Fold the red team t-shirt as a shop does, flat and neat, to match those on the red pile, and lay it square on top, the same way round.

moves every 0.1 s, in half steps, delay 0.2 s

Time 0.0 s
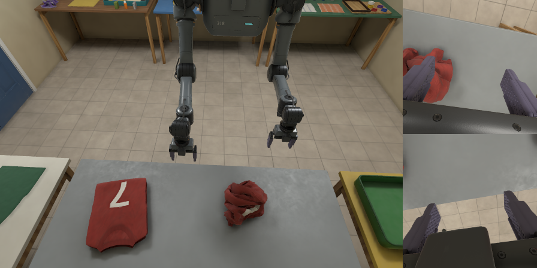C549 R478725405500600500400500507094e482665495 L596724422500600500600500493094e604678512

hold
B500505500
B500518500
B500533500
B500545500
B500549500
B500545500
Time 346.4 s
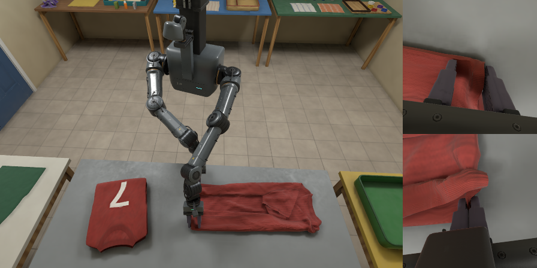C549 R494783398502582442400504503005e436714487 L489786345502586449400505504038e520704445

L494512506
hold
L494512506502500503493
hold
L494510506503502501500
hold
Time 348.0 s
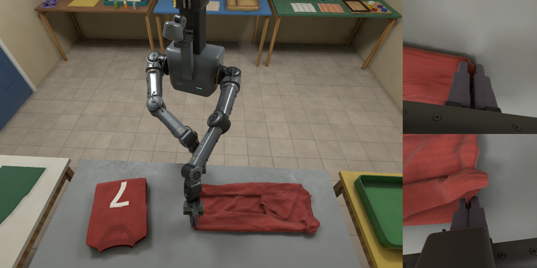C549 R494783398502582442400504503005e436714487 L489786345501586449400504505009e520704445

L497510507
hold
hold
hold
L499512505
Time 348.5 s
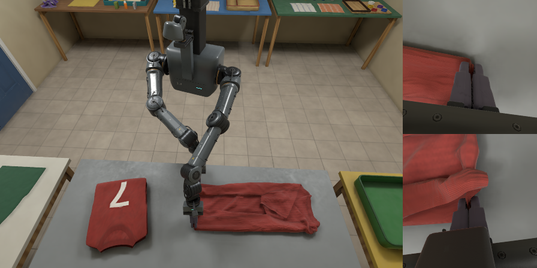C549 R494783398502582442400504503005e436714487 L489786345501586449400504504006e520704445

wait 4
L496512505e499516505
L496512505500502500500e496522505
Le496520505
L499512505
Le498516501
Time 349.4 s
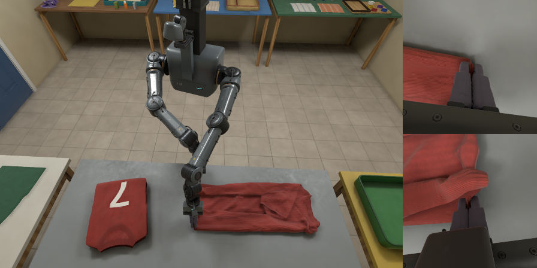C549 R494783398502582442400504503005e436714487 L489786345501586449400504505006e520707445

hold
Le503514501
Le513518499
hold
Le518516499
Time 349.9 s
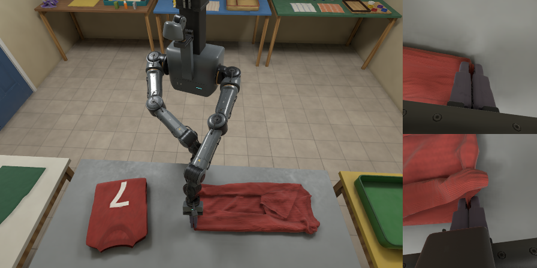C549 R494783398502582442400504503005e436714487 L489786345501586449400504505006e521709445

Le522520498
Le521522499
Le517524501
Le520526502
Le521530504
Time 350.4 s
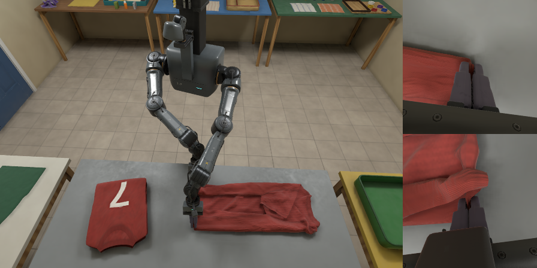C549 R494783398502582442400504503005e436715487 L489786345501586449400504505006e527713444

Le517532506
Le514534508
Le512536509
Le511536510
Le507538512
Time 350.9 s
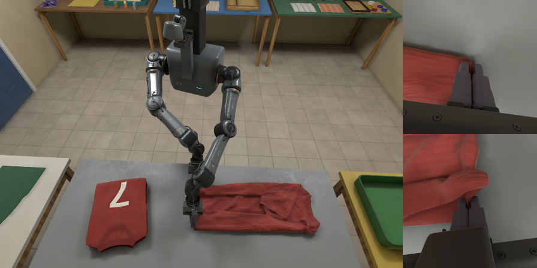C549 R494783398502582442400504503005e436714487 L489786345501586449400504505006e531721446

Le504538514
Le502536515
Le496536516
Le494536517
R499500503 L500508504e493530516
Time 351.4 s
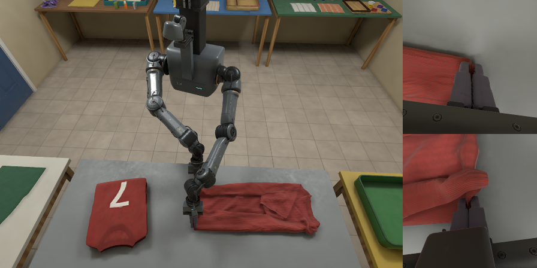C549 R494783398502582442400504503005e436714487 L489786345501586449400504505006e532730449

R496492505 L499498505
R491484505501502497500 L495486508499500498500
R489476504501504497500 L491468505496502498500
R484468505501504497500 L486456504493504497500
R481466504501504497500 L483454503493504497500
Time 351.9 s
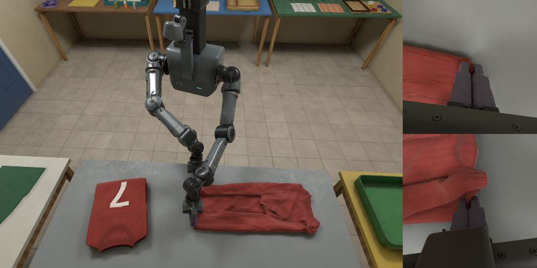C549 R492779399502582443400506505005e433713487 L488783346501586448400505506006e532735451

R479466503499504498500 L481458504493502497500
R478466506498502497500 L479458503495500499500
R474466506 L477460504495500499500
R471464506499500498500 L471462506493500497500
R471462506498500497500 L469462507495502496500
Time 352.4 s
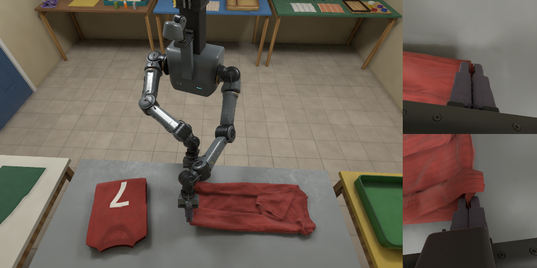C549 R486770401503581442401508507005e425711487 L483771348503582443401508507006e532734451

R469464507e459486501 L466464506496502498500
R466464506499500498500e462484502 L465466504495500499500
R464466505498500497500e461488505 L465466507493500497500
R464468505 L463466508493500497500
R463468508500500496500 L462470506495500499500
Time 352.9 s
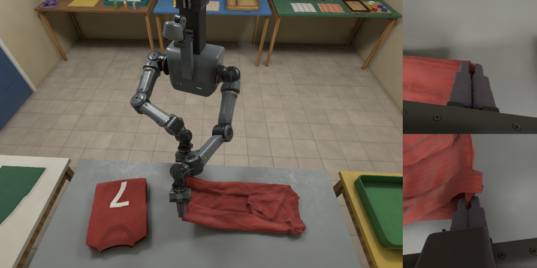C549 R477760402505580440401511507005e414708487 L474760349504579439401511508006e528731450

R465470507 L464472505496500498500
R464472505499502498500 L464474505495502496500
R464474505497502499500 L462474506493502497500
R462476506 L462476506
R459478506499500498500 L462478506497500499500
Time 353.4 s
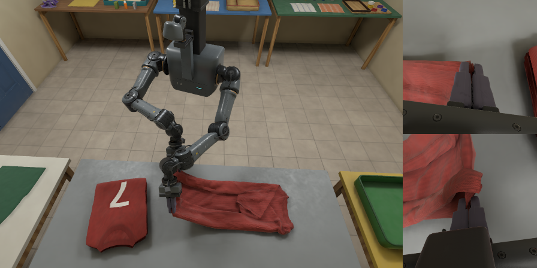C549 R467751404507579439401514507005e404706490 L463752351506575435401514508006e522726450

R459476506498500497500 L461476505496500500500
R461478505 L459478506495500499500
R459480506497500499500 L457478507
R457478507e463486515 L457480507497502499500
R457480507499500498500e459474517 L456480505495502499500
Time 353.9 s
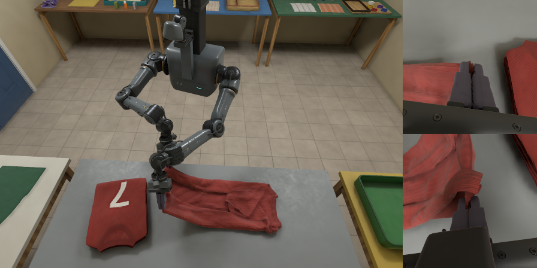C549 R456745406508578437401515507005e394705494 L452746353507573432401515507006e514719450

R456482505e457472518 L456480505495500499500
R454482504497500499500e461484521 L456482508497500499500
R455482506497500499500e464494521 L455484506497502499500
R455484506499502498500 L452484505495502499500
R456488505499502498500 L455486506495500499500
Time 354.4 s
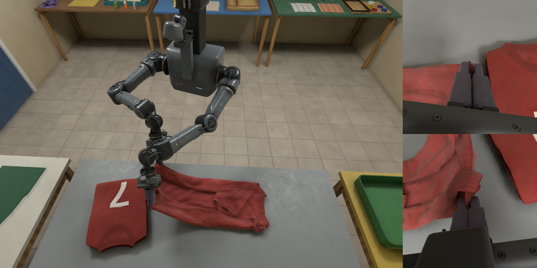C549 R443740408509576436402516506005e383700499 L440741355506571430402516508006e503711453

R464492505 L464490505
R474494504497500499500 L477494504
L491496501
hold
hold
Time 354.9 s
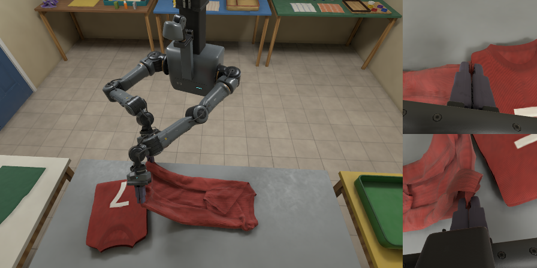C549 R435738409509575435402517507005e377700503 L431739356507569428402517507006e493702458

hold
hold
hold
L500500500
hold
hold
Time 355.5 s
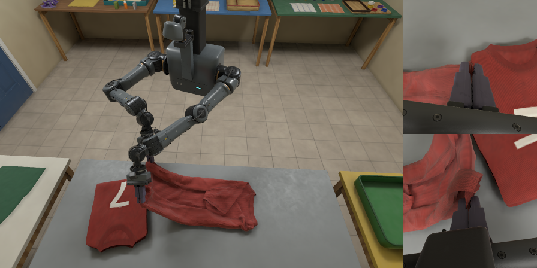C549 R435738409509575435402517507005e377700503 L431739356507569428402517507006e493702458

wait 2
B499502500
B497510500
B495520500
L508500498499500498500 B492531500
L508500498 B489540500
B486548500
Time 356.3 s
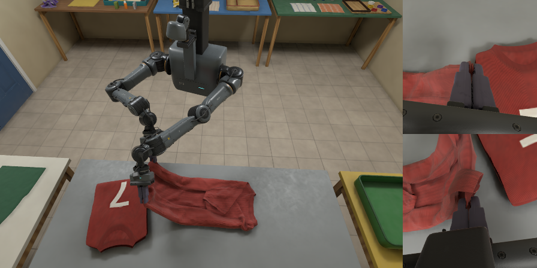C549 R443737408509575435402517507005e385700502 L439739355507569428402517507006e501702457

B484554500
B483559500
B483561500
B483562499
B483562499
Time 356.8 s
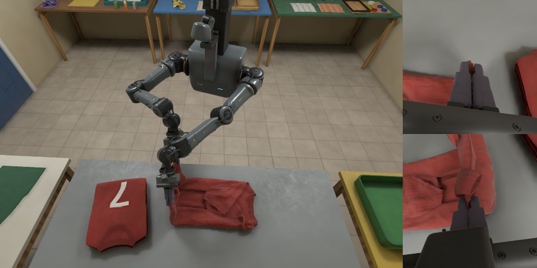C549 R475738405509575435402517507005e417700499 L471739353507569428402517507006e533702454

B483559500
B484555500
B486549500
B489542500
B491533500
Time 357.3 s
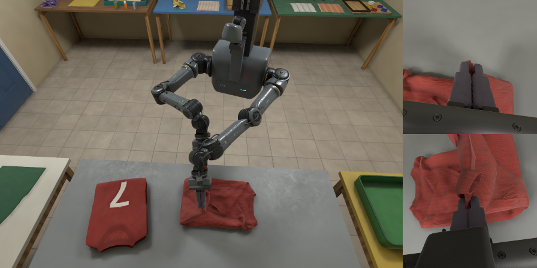C549 R509738402509575435402517507005e450700496 L505739350507569428402518508006e566702451

B493523500
B496513500
hold
hold
hold
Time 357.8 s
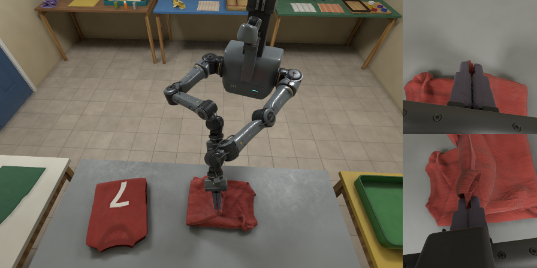C549 R520738401509575435402517507005e462700495 L516739348507569428402517508006e578702450

hold
hold
hold
hold
hold
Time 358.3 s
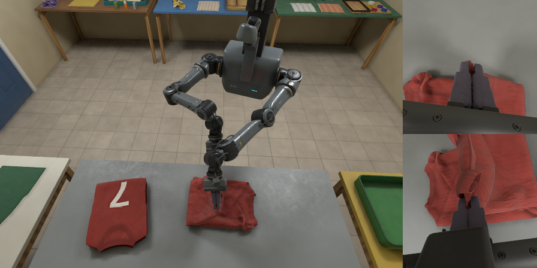C549 R520738401509575435402517507005e461700495 L516739348507569428402517507006e578702450

hold
hold
hold
hold
hold
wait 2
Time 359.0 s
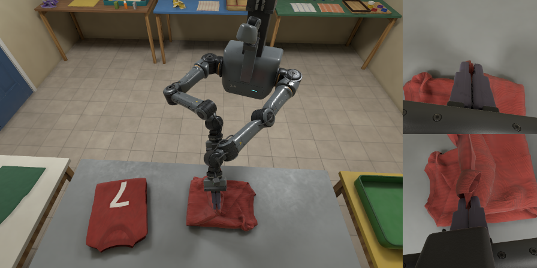C549 R520738401509575435402517507005e461700495 L516739348507569428402517508006e578702450

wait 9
R507504500499500503500 L506504499502500503500
R515510498501500506500 L515508498501500506500
R527514495502500511500 L530514496502500511500
R533518497501500513500e535480477 L535518496504500514500
R536522497502500515500e539470475 L536520495505498513500
R531522498502500515500e542476477 L532520495504498514500
